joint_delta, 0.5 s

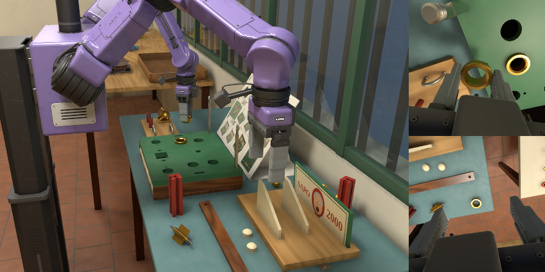R joints 140 3 -58 90 57 -81 -42, 415 -569 301, 0 0 -100, 0 -100 0, 94. L joints 145 13 19 123 -33 -38 28, 409 172 139, 0 0 -100, -48 -88 -1, 45. Torso joints 785. Base. Camera 130 -1231 653, 22 90 -38, 97 -24 0

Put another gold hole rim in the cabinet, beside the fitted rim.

R502498499503500500499500 L394405570377534489547490 B500500500
